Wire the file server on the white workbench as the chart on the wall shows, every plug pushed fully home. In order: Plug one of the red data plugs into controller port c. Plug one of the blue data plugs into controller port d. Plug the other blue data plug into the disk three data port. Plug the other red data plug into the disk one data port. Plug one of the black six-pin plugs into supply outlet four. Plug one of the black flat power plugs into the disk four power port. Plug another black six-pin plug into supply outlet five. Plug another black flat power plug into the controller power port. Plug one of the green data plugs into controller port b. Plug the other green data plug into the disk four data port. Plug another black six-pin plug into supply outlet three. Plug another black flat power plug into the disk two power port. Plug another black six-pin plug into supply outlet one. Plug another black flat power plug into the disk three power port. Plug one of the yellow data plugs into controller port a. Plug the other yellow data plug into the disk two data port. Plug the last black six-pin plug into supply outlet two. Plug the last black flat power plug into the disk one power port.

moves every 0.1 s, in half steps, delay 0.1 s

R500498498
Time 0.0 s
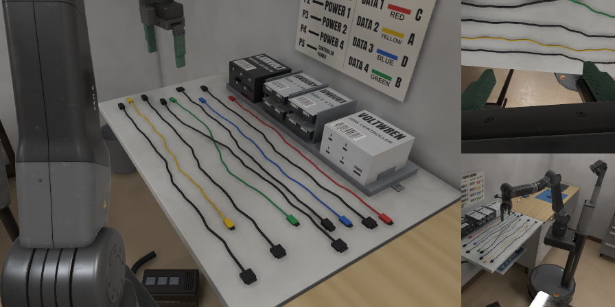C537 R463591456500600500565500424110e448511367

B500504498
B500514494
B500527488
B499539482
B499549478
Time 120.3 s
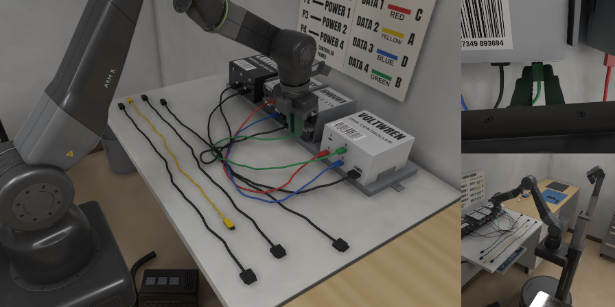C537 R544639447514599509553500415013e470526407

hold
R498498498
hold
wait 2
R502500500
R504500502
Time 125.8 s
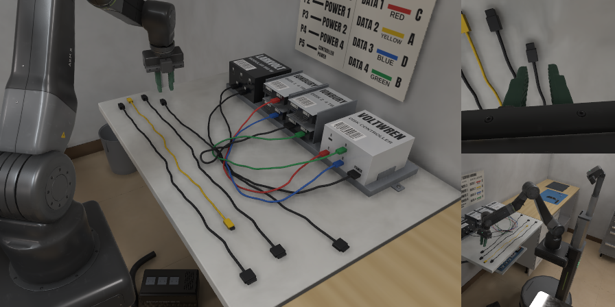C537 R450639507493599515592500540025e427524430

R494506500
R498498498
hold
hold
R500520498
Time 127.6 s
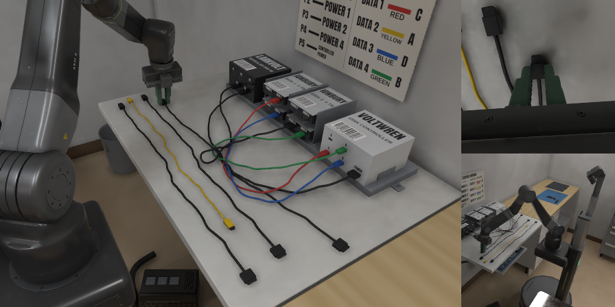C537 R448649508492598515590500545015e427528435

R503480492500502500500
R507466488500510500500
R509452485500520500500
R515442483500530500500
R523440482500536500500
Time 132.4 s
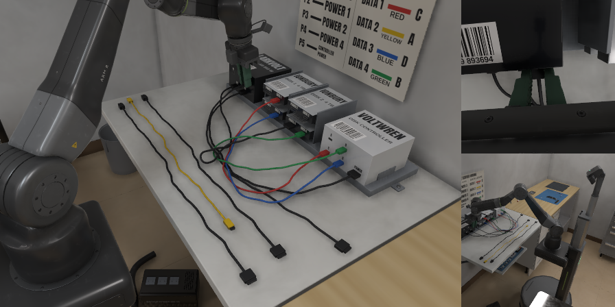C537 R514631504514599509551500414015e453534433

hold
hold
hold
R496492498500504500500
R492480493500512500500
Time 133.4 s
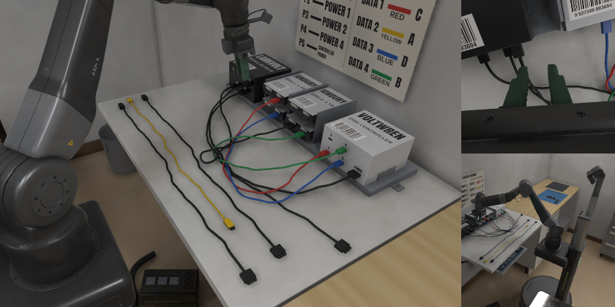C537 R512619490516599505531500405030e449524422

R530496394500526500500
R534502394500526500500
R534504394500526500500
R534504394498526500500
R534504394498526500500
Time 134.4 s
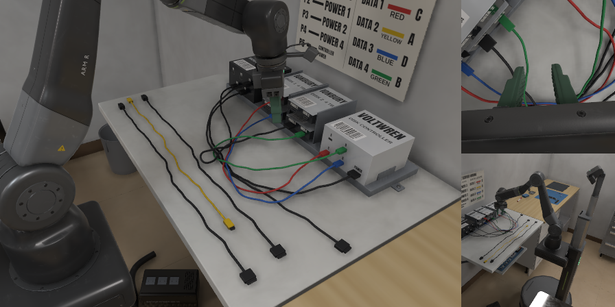C537 R532621433517598497481500402033e455513397

R534504394500526500500
R532506394498526500500
R532504396498526500500
R534504398500526500500
R534504396500526500500
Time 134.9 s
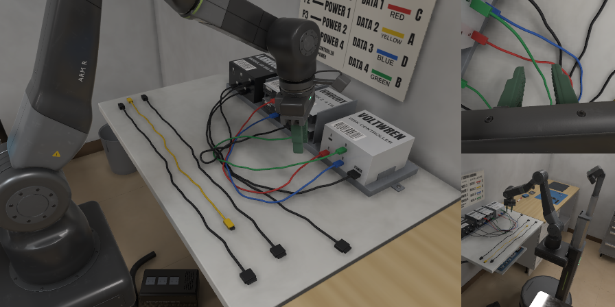C537 R542623405515599493457500410033e460512387

R534506396498526500500
R532510398498526500500
R532520400498524498500
R530532402498526498500
R527546414500526500500
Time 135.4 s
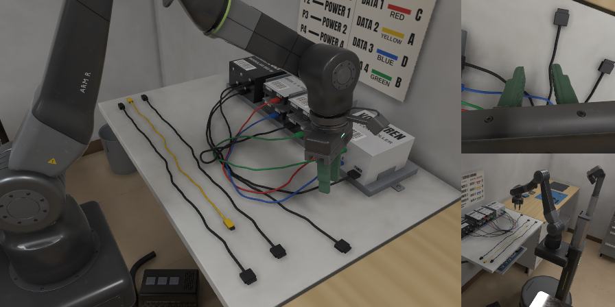C537 R551628377513599489436500423033e470515378

R521556429500526500500
R514554449498524498500
R506538470498518498500
R499520486500512500500
R498506494
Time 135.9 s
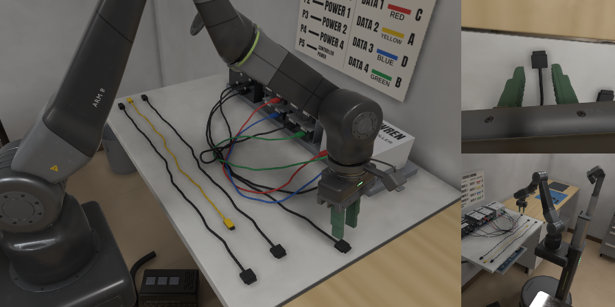C537 R555640365511599487423500436033e480521375

hold
hold
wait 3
R496498504
hold
R496498502
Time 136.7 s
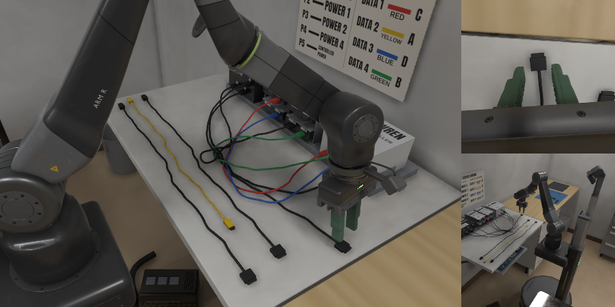C537 R555640365511599487423500437033e480521375

hold
hold
R498510500
R498522500
R498532500
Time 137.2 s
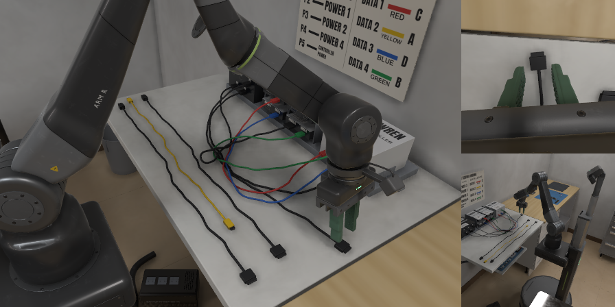C537 R555643365511599487423500437033e481522375

R498534500
R498526500
R496514500
R498504500
R498500500
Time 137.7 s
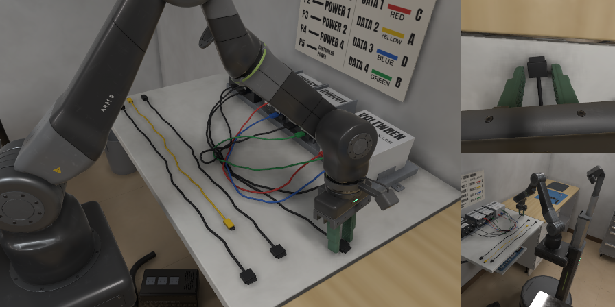C537 R555649365510599487423500437033e484525376

hold
R498498500500500498467
hold
hold
hold
hold
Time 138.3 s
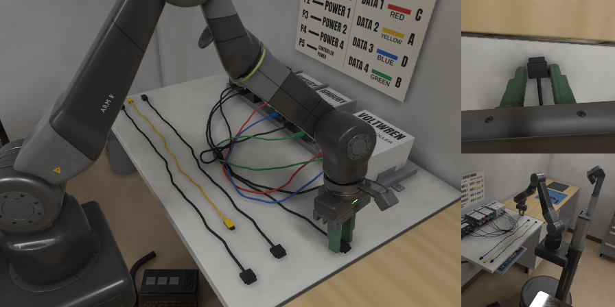C537 R555649365511598487423500437023e484525376

hold
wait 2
R492486501500492500500
R486472501500484500500
R472450504500478500500
R459432509500474500500
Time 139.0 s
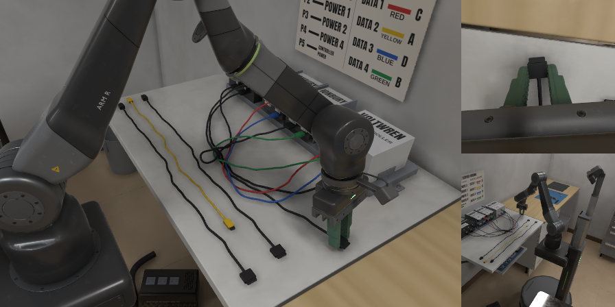C537 R552643365513598488430500429023e479521375

R442424520500472500500
R432428529500472502500
R423438538500472502500
R418448544500472500500
R416458550500472500500
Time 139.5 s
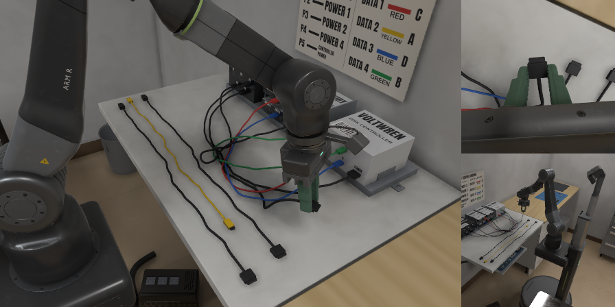C537 R533625373516598492451500413023e454507374

R417464556500472502500
R423468564500472502500
R432472573502472502500
R449476586502474500500
R467480596502474500500
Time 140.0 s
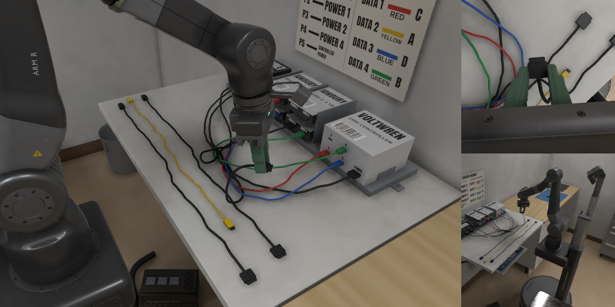C537 R514617392517598496476500403023e435502373

R486486601500472502500
R504492605502472502500
R518498606502472502500
R526498604502472500500
R532500603502472500500
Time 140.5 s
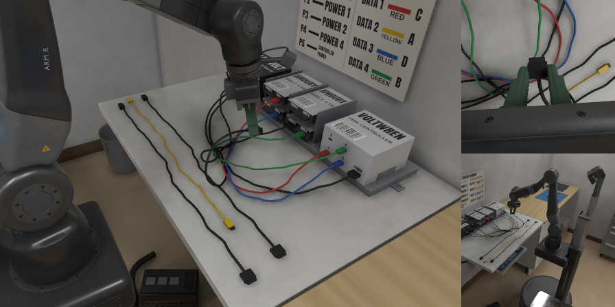C537 R515615420517599500503500400023e439504383

R535504599502472500500
R539510597502472500500
R543516594502472498500
R550526586500472498500
R554534574500472500500
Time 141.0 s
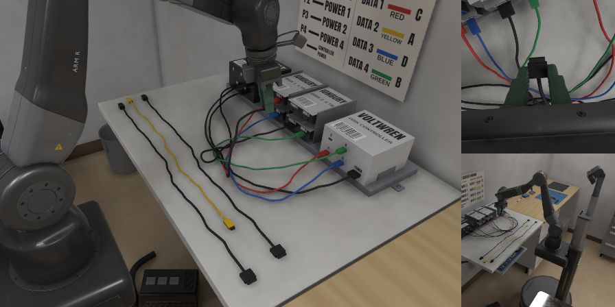C537 R527619447516599505530500404023e452513400

R552540556502474500500
R545538538502474500500
R533526521502478498500
R521516510502484498500
R510506503500490500500
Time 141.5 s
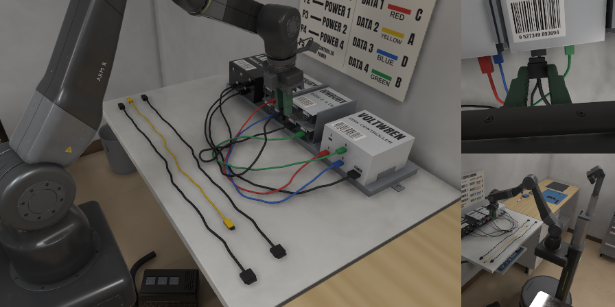C537 R538627457515599509550500413023e462522409

R502502500500496500500
hold
hold
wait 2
R500498496
hold
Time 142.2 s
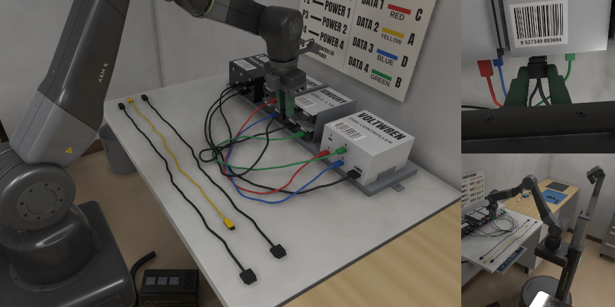C537 R538628457514599509551500414023e463522409

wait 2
R498498498
hold
R500498500
R504498500
R506498502
R508498503
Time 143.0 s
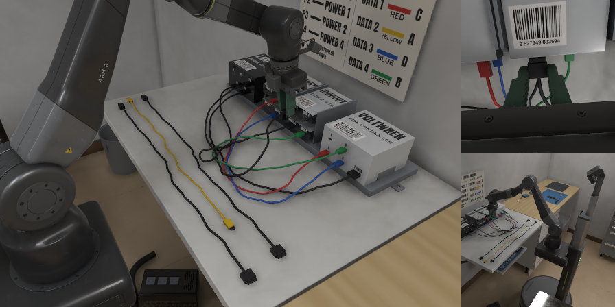C537 R539628458514599509551500414023e464523409

R508498505
R512498507
R517500509
R519500512
R519500510
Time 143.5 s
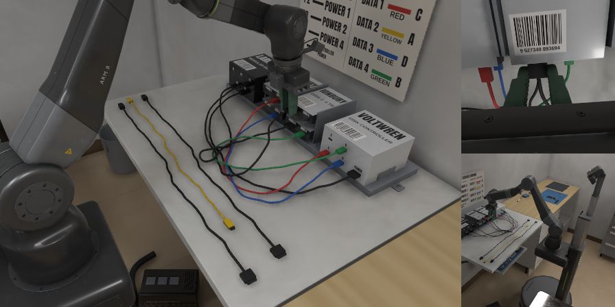C537 R540628458513599508551500414023e466525411

hold
R510500505
R504500500
R500500498
R498500498
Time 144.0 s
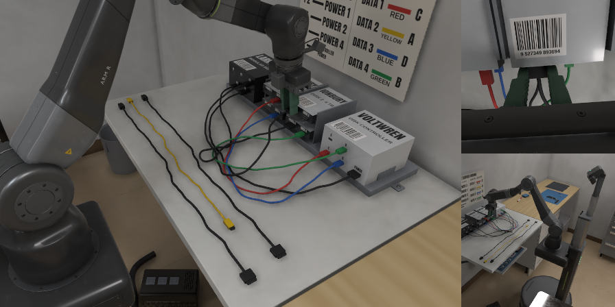C537 R541628459514599509551501414023e465524410

R498498498
hold
hold
R498498498500500500510
R498498498500500500509
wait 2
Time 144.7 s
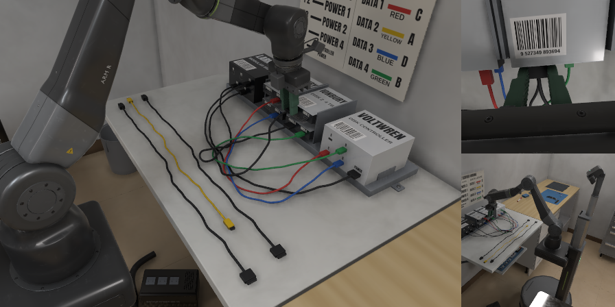C537 R541628459514599509551501414023e465524410

hold
hold
R496496496500498500500
R490486493500490500500
R480474494500482500500
R456460501500474500500
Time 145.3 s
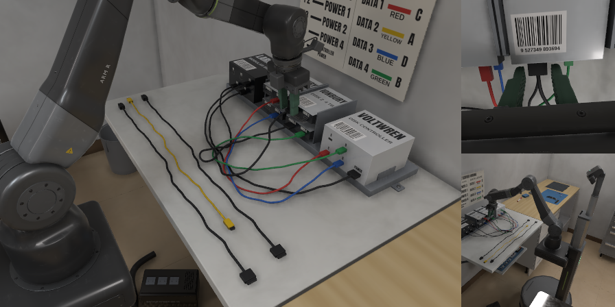C537 R539626458514599510556500417032e463522408

R433458511500468500500
R416470528500466500500
R407486541500466500500
R406498549500466500500
R406504553500468500500
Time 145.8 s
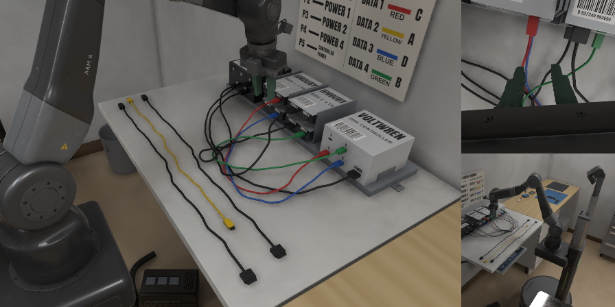C537 R519619465511599513578500438032e449515406

R408506553502468500500
R408506553502466502493
R408506553500466502500
R406506551500466500500
R406506551502466500500
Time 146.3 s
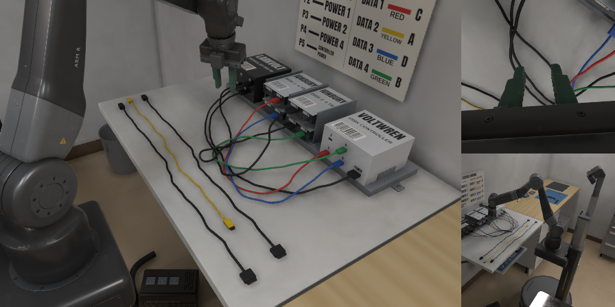C537 R493621480506599516594500466025e439514410

R408504551502468500500
R408506553500468500500
R408506553500466500500
R408506551500466502500
R408506551500468502500
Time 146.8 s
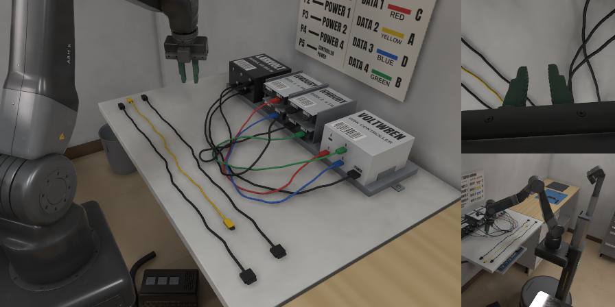C537 R467623495501599517600500497025e430515417

R410510551502468500500
R410518549502466500500
R414528550502466502500
R420542544500468502500
R433554535500468500500
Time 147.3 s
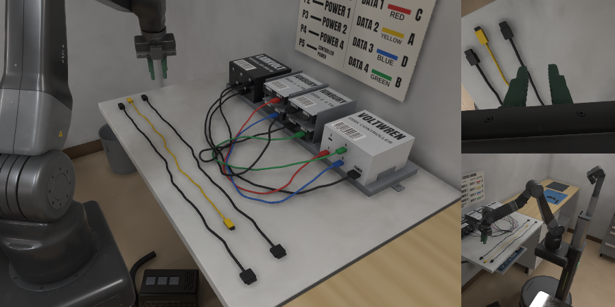C537 R443629510495599516596500528025e421521427

R448556526502468500500
R467542515502474500500
R483526507502482502500
hold
R498500498500498500500
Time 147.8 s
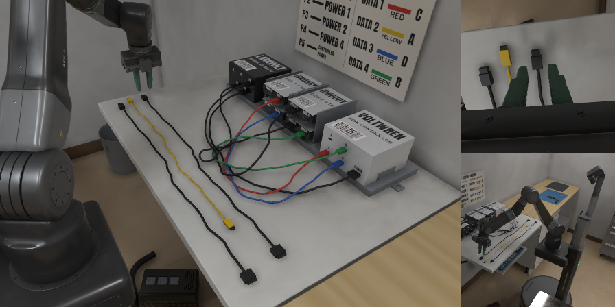C537 R432640515491598515587500550025e419527434

hold
hold
R500520498
R500540498
R500538498500498500500
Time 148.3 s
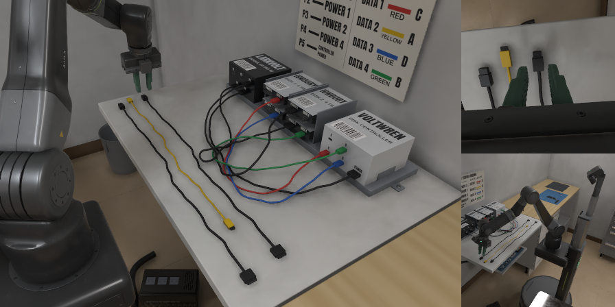C537 R432644515491599515586500550025e419529436

R498526496
R498512496
hold
R500498498
R500498498500500500475
hold
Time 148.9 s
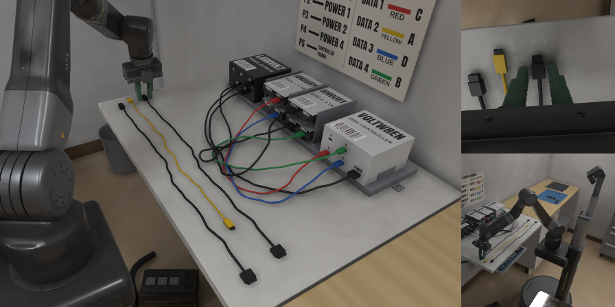C537 R432649515491599515586500551025e419531438

hold
hold
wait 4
R500492496
R502482494502502500500
R507466488502510500500
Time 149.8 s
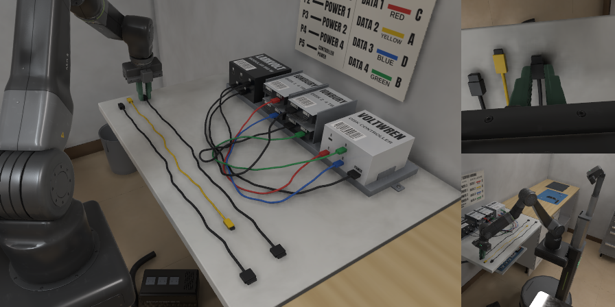C537 R432648515491599515586500551015e419530437

R509452485500520500500
R515444485500528500500
R523442486500534500500
R531444488498536500500
R539450491498536500500
